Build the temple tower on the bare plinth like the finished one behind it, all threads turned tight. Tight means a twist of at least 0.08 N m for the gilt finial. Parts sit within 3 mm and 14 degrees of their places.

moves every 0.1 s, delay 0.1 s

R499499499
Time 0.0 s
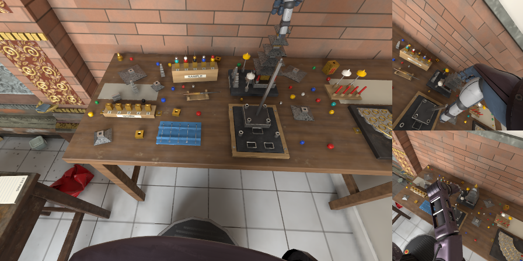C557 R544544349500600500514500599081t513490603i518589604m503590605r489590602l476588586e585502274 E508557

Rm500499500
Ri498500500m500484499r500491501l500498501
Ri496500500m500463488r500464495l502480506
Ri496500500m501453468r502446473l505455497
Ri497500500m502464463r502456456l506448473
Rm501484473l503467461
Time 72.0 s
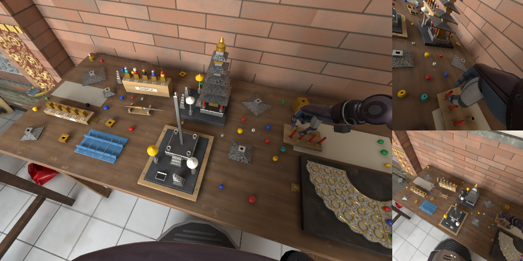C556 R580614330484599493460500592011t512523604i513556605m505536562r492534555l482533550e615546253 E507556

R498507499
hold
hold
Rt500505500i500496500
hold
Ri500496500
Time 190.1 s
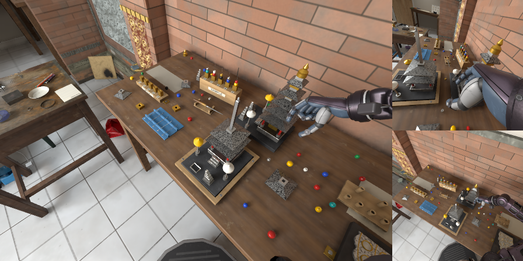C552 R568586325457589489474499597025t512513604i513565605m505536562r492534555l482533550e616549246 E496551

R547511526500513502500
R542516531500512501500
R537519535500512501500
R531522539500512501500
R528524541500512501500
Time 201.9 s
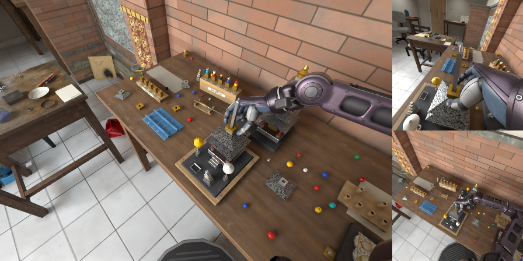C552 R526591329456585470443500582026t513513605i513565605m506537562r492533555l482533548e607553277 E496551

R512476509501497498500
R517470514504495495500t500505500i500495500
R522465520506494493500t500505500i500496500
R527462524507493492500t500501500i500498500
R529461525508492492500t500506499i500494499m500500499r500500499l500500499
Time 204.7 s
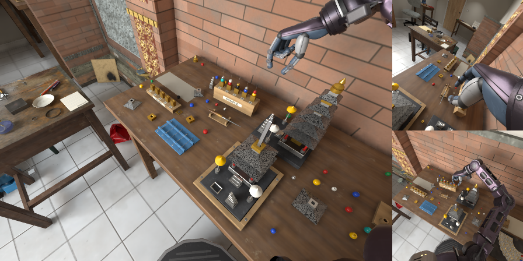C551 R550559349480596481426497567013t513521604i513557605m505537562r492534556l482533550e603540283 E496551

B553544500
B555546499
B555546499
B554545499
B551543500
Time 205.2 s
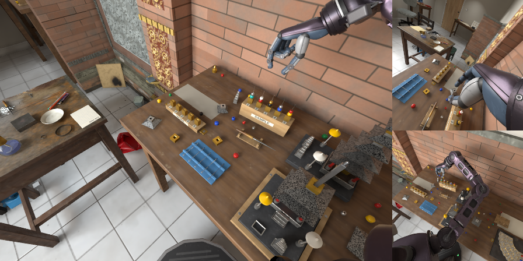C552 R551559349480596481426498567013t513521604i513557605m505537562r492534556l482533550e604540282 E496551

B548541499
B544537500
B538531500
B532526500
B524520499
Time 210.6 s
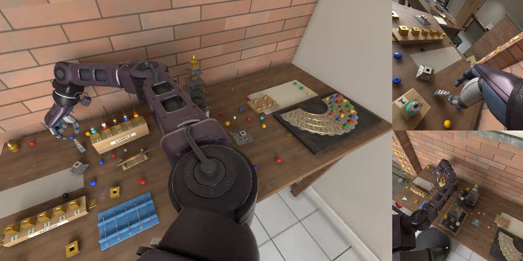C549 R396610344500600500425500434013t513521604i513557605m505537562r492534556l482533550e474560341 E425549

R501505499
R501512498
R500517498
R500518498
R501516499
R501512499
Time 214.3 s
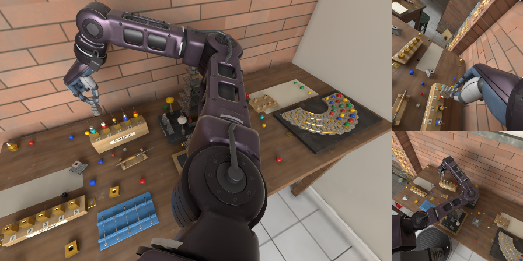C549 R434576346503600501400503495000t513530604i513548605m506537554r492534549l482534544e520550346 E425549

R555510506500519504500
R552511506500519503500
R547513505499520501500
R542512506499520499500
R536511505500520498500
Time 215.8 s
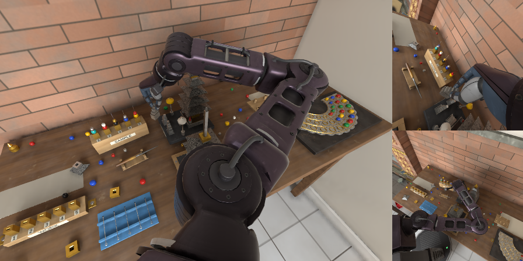C549 R469586351500600500414500552000t513530604i513548605m506537554r492535548l482535544e555555330 E425549

hold
hold
R498500499
R498501500
hold
hold
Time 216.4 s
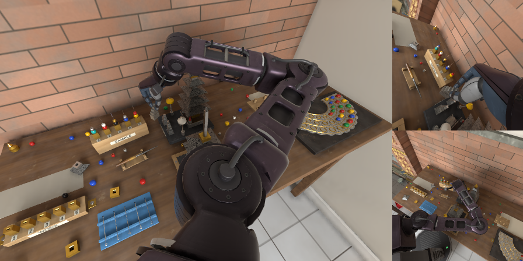C549 R469586351500600500414500552000t514530604i513548605m506537554r492535548l482535544e554555330 E425549

hold
B499503499
B496512494
B492525488
R500497495 B487539482
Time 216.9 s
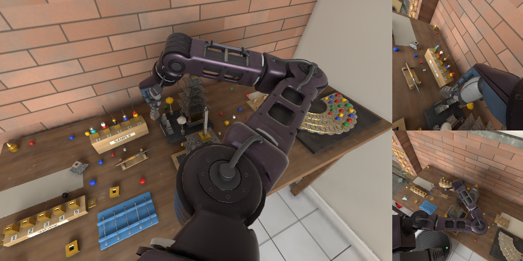C549 R469587351500600500414500552000t514530604i513549605m506537554r492535548l482535544e555555327 E425549

B484550478
B482558474
B481561472
B481561472
B482557474
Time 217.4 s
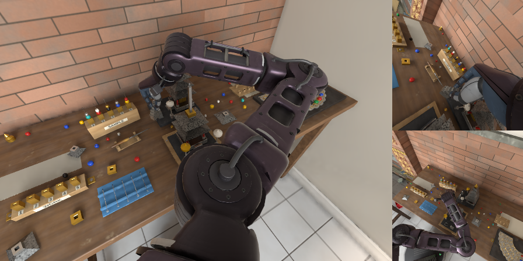C549 R469586351500600500414500552000t514530604i513549605m506537554r492535548l482535544e556555327 E425549

Rt500507498i501495499 B485550477
B487541481
B491529487
Ri501493498 B495515493
hold
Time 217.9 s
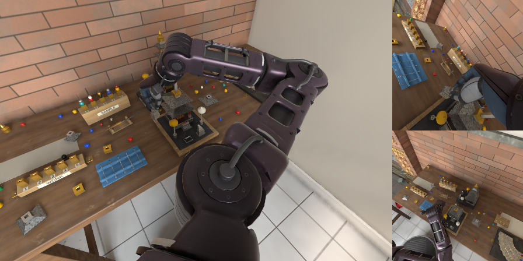C549 R469586352500600501414499552000t513531604i514549605m506537554r492535548l482535544e554555332 E425549

hold
hold
hold
hold
hold
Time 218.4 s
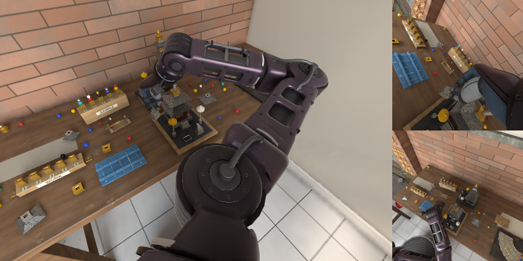C549 R469586351500600500414500552000t513531604i514549605m506537554r492535548l482535544e555555330 E425549

hold
R500500500
R503500499500503500500
R509500500500506500500e509495493
R520502502499511500500e518491485
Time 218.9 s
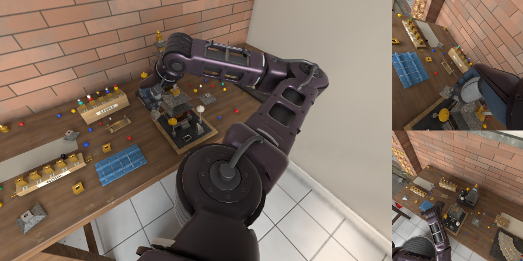C549 R469586351500600500415500553000t513531604i514549605m506537554r492535548l482535544e555555330 E425549

R531506504499515500500
R540513502498516499500
R543522499498516498500
R536531499498514498500e523509471
R526538500500512499500e515512478
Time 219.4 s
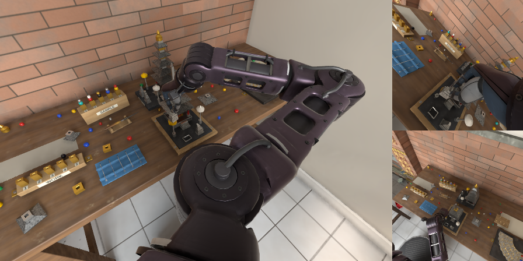C549 R487593352501600497431502573000t513531604i514549605m506537554r492535548l482535544e568554315 E425549

R515543502501511500500e509517486
R508541502503509500500e503519492
R502533501502506500500
R500522499
R499511499
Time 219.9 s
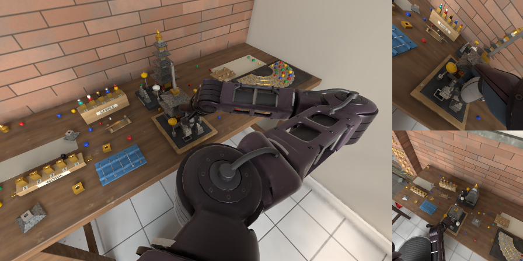C549 R493611353500600499443501582000t513531604i514549605m506537554r492535548l482535544e570561311 E425549

R499504499501500500500
hold
hold
hold
hold
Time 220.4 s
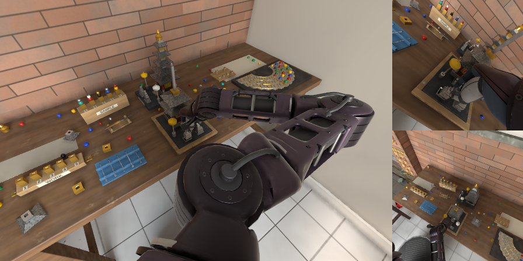C549 R493614353500600500443500582000t513531604i514549605m506537554r492535548l482535544e570562311 E425549

hold
R498499500
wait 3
R500500499500500502500
R500501500500500503500
R500502500500500504500
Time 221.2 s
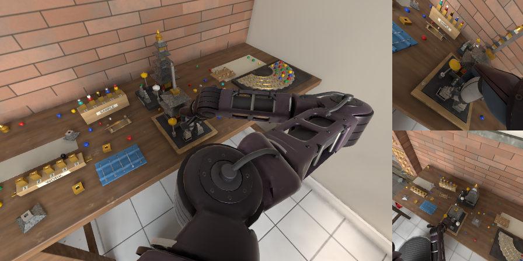C549 R493613353499600500443500582000t513531604i514549605m506537554r492535548l482535544e570562311 E425549

R500502500499500504500e504498495
Re502495498
R499500499500500501500
R498502499e501496501
R499504499e500494502
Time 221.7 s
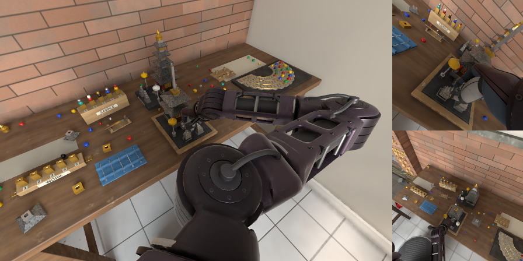C549 R493614353494600499443497582000t513531604i514549605m506537554r492535548l482535544e572562309 E425549

R499505499e499494503
R499504499e499494503
Re498496503
R499501500
hold
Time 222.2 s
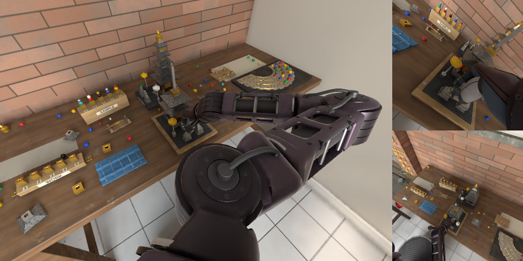C549 R493616353494600499443497582000t513531604i514549605m506537554r492535548l482535544e571559310 E425549

hold
hold
Rt500503499i500496499
Rt499500500i500499500
Rt500498500i500502500
Rt500496500i500504500
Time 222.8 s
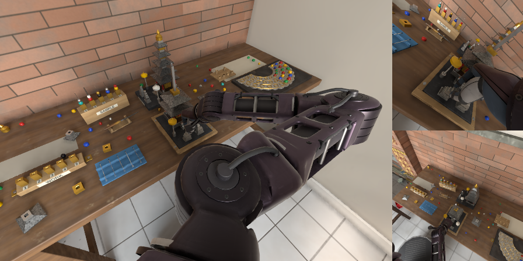C549 R493616354494600499443497582002t513529604i513550606m506537554r492535548l482535544e571559310 E425549

Rt500492500i499508500m500500502r500500502l500500501
Rt500492500l500499503
Rt500495500m500500506r500499505
Rm500500504r500500503l501498504
Rr500500503
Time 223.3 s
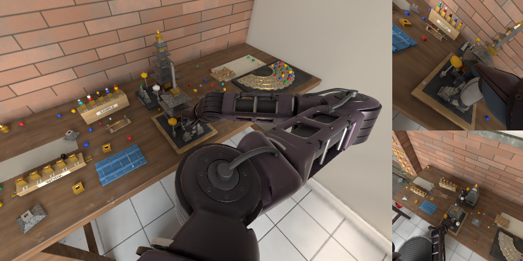C549 R494616354494600499443497582014t513521604i513557606m506537558r492534552l482534547e571559310 E425549

Rm500500502r500500502
R499496499l500500502
R500488499r500500501
R500481500500502500500t500495500i500505500m499500502r500500501
R501476502499506500500
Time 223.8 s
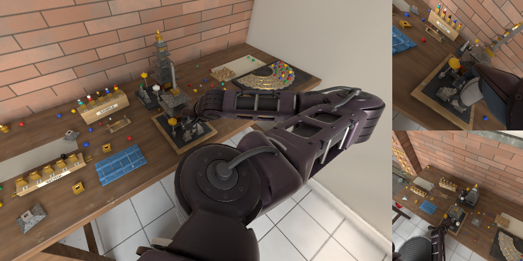C549 R494613353494600499443497582014t513521604i513558606m506537561r492535554l482533550e571558310 E425549

R502475505499512500500r500499501
R505477509499517501500
R507479513500519502500
R509481516500520502500e499504502
R510484518500520503500e497498504
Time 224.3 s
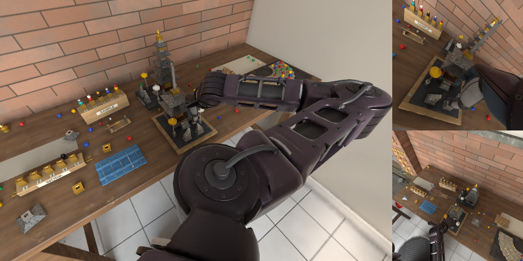C549 R497602358492600500465497594021t513516604i513563606m505537562r492534555l482533550e572554310 E425549

R511486520501520504500e499490503
R511489522501520504500e497486506
R511491525501520504500e496484507
R511495527501520505500
R511498528502519506500
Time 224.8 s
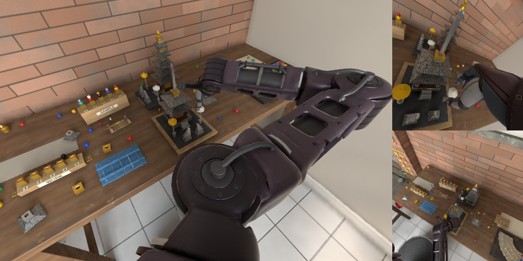C549 R502597369485599504499496600021t513516604i513563606m505537562r492534555l482533550e570551313 E425549

R511502529502519506500e492496510
R511505530501519506500e492493511
R511508530501519505500e489501514
R510510530502520506500
R510513529502520505500
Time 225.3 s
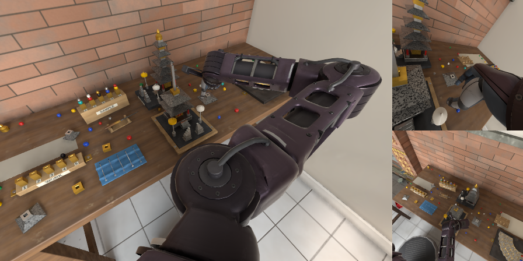C549 R509599386477596513536496593021t513516604i513563606m505537562r492534555l482533550e566550319 E425549

R510515528502520505500
R509515527502520505500
R509515527503519505500
R509515526503519505500
R509516525503519504500
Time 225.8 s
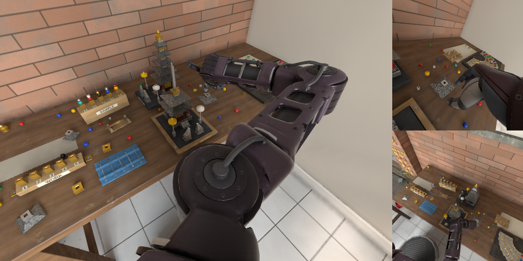C549 R513606399475594523562497578021t513516604i513563606m505537562r492534555l482533550e561554324 E425549

R508516523503520504500
R505517520503519504500
R502516516502516503500
R499515511502510502500
R497510505
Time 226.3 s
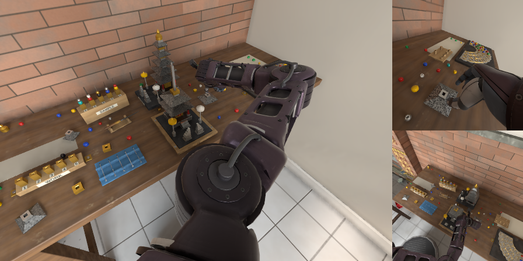C549 R517614410477591534583500556021t513516604i513563606m505537562r492534555l482533550e552557332 E425549

R498505501
R499500499500500500500
hold
hold
hold
R498505501
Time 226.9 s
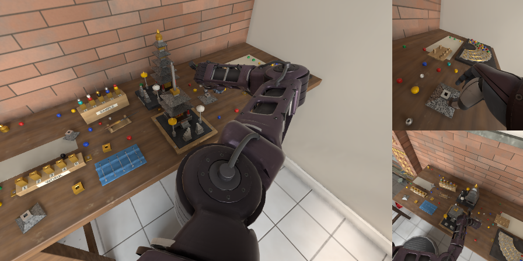C549 R516616411477591536584500554021t513516604i513563606m505537562r492534555l482533550e550558333 E425549

R496511504
R494516506
R495517506
R495515505
R497510503e491504505
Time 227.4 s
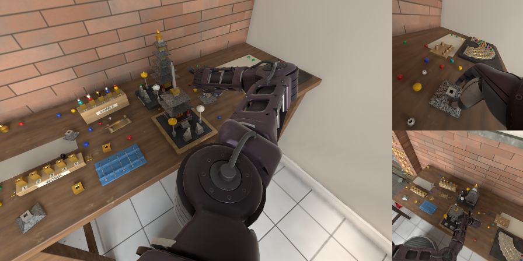C549 R515623414477591536584500554021t513516604i513563606m505537562r492534555l482533550e546558336 E425549

R498505501e496505502
Re498503501
hold
R499499499
hold
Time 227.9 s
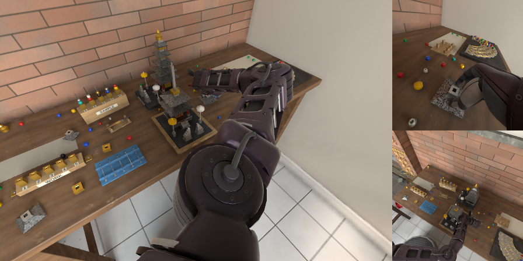C549 R514625414477591536584500554021t513516604i513563606m505537562r492534555l482533550e544559337 E425549

Rt500505500i500494500
hold
Rt500505500i500493500
Rt500504500i500493500
Rt500504500i500493500
Rt500504500i501493499
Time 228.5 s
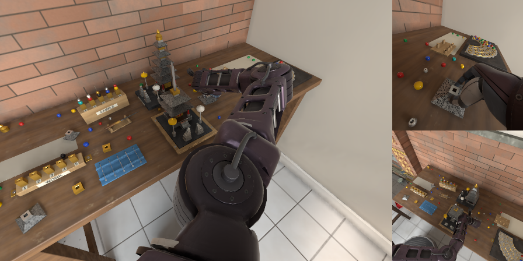C549 R514625414477591536584500554010t513522604i513554606m505536562r492534555l482533550e544559337 E425549

Rt499500500i500497499
Rt500504499i501493498m500500499l500500499
Rt500510497i501490497m500500497r500500498l500500498
Rt501513496i502487496l501500498
R499498499i502488496m500500497r500500497l501500498
R499492499t501513497m500500497l501500498
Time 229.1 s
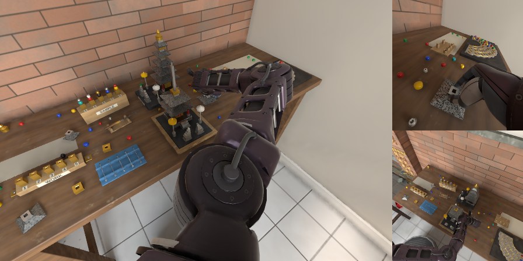C549 R514625414477591536584500554009t513523604i513551606m505537560r492534554l482533549e544559337 E425549

R499484499500499500500i502488496r500500498
R498473498500494500500m500500497r500500498l500500498
R497463496500488500500
R494452494500484500500t502512497m501500498r500500498l500500498
R493445492500483500500m501500498r500500498
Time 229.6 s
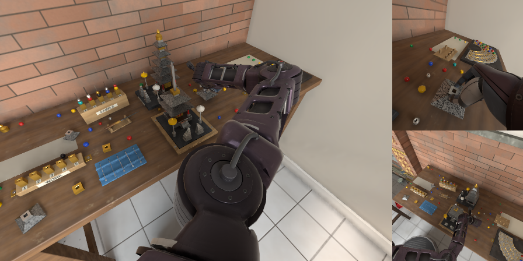C549 R513613413473591533578500563008t512523604i513551606m505537556r492533551l482533546e551557333 E425549

R491442490500482500500
R489443489501481500500m500500498r499501498l500501499
R487445487501481500500e512486491
R485448486501480500500
R484453484500480500500
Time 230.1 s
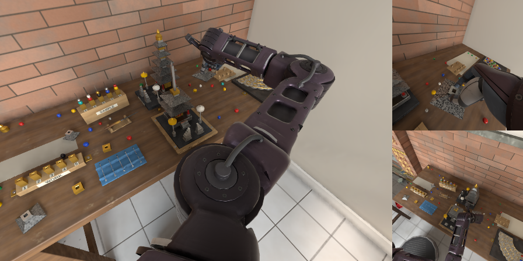C549 R509588409465591524557500582008t513523604i513551606m506537554r492534548l482534544e557553328 E425549

R483458483500479501500m500501499r500501499l500501499e506481493
R483464482500480501500e505482494
R483468481500480500500
R482471481500479500500e502491497
R482474482500479500500e501491498
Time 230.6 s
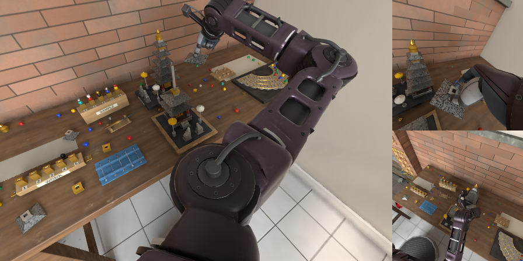C549 R501567400459590511526500597009t513523605i513551606m506538552r492535547l482535543e559545325 E425549

R482476482500480500500e499493500
R482478482500480500500e498493501
R482482482500480500500e498490500
R482484482500480501500
R482488481500480500500
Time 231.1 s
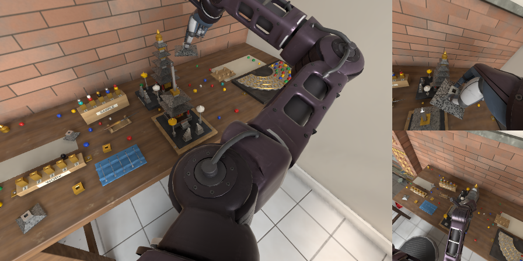C549 R492557391458591496490499600009t513523605i513551606m506538552r492535547l482535543e559541325 E425549

R482491482500479500500e495496504
R482496482500479500500e495497504
R483500484500480500500
R486506487500481500500
R490511491499484500500
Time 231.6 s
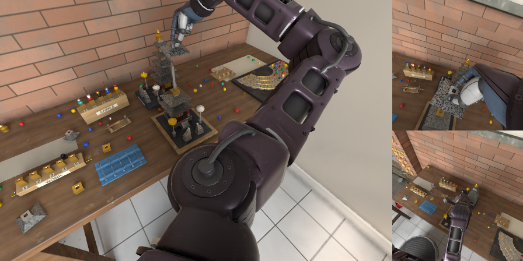C549 R483553381462591481454499589009t513523605i513551606m506538552r492535547l482535543e557540327 E425549

R494515495499490500500
R497516497
R499510498
R500504499t502513496r500501499
hold
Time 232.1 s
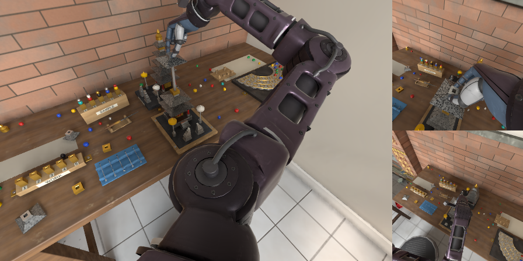C549 R482559380465590476443500582009t513523604i513551606m506538552r492535547l482535543e557543328 E425549

hold
hold
R498501500501500499500
R498502501502500499500
R498502501
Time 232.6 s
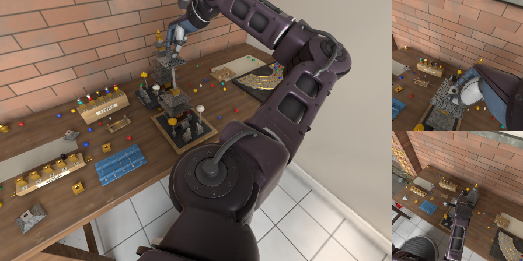C549 R482560380466591477443499582009t514524604i513551606m506538552r492536547l482535543e557543328 E425549

R499501500
R499504499
R499509499
R499513499
R499516499
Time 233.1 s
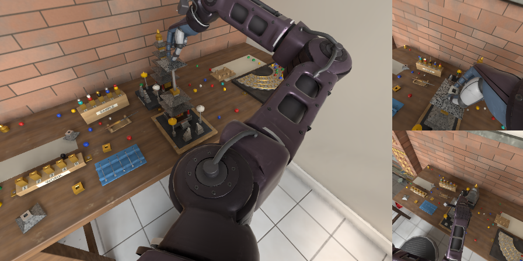C549 R482563380466591477443499582009t514524604i513551606m506538552r492536547l482535543e557544327 E425549

R499523499
R499530500
R499536500
R499537499
R499532499
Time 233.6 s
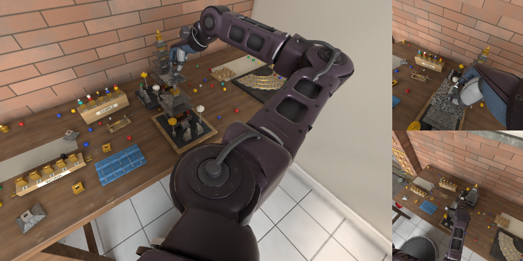C549 R482579381465591477443499582009t514523604i513551606m506538552r492536547l482535543e559547326 E425549

R499524499
R499516499
R499510499
R499505499
hold
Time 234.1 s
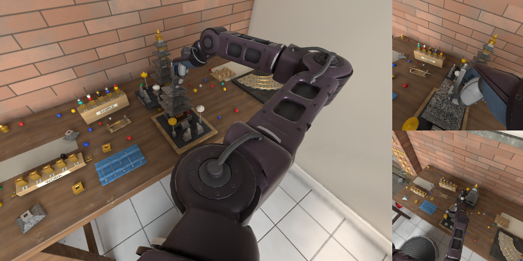C549 R482586380465591477443499582009t514523604i513551606m506538552r492536547l482535543e559548326 E425549

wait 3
Rt500506498i500494498
Rt499500500i500499500
Rt500498500i500502500
Rt500496500i500504500
Rt500491500i500512500m500500502r500500501l500500501
Ri500513499m500499506r500498505l501498502
Rt500497500i500508499m500498506r500499504l500498505
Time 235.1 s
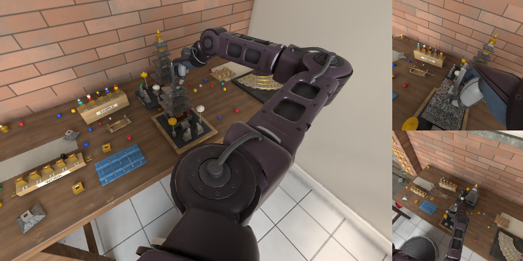C549 R482587380466591477443499582016t513518604i513556606m506538553r492536547l482535543e559548326 E425549

Rt499501500i499502500m500499506r500498504l500499503
R500495500i499499500m499500504r500500504l500500502
R503489502m499500503r500500504l501500501
R506480504t500497500i500502500l500500501
R509472505501501500500t500497500m500500501l500500501
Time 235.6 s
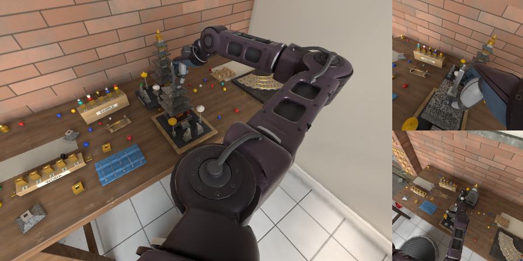C549 R482585381465591477443499582022t513516604i512563605m505536561r492534554l482533547e560548325 E425549

R510462503502502500500r500500501l500500501
R509455499503503500500l500500501
R503456494503503500500l500500501e502491497
R495465488503502500500l500500501e501493498
R486480482
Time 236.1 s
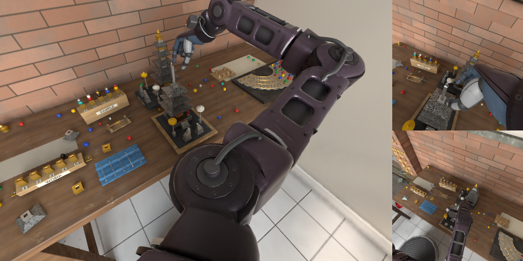C549 R487567382465592482446496584026t512513604i512566605m505536562r492534555l482533549e561544324 E425549

R477494476l501500501
R469506470500499500500
R464516466500498499500
R461524464499497499500
R460528464498497499500
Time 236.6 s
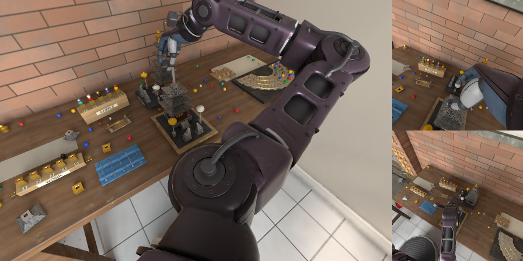C549 R475564370465592483446495584026t512513604i512566605m505536562r492534556l482533550e560540324 E425549

R460529464498497500500e485503515
R461529464498497500500e480505518
R461529464498497500500e477506520
R461529464498497499500e472506522
R461529463498497500500e467510523
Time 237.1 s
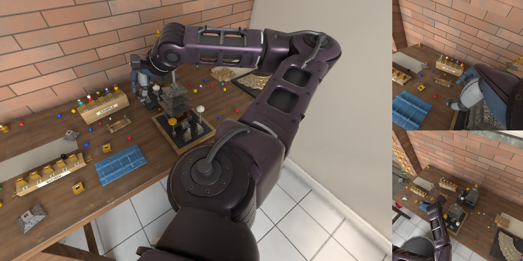C549 R456579352467592479442498581026t512513604i512566605m505536562r492534556l482533550e551541332 E425549

R462529463
R463528463499498500500
R464529463499498500500
R464529463499498500500
R464530462499498500500
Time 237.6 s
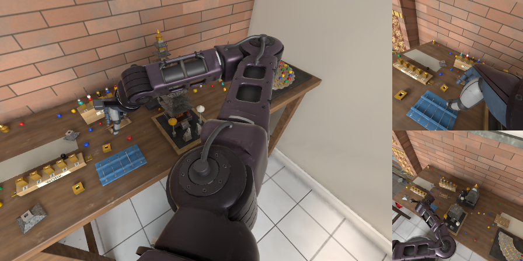C549 R436595332468592475438500579026t512513604i512566605m505536562r492534556l482533550e527549345 E425549

R464530462499498501500
R466531463
R468532465500499501500
R471534467
R477531474
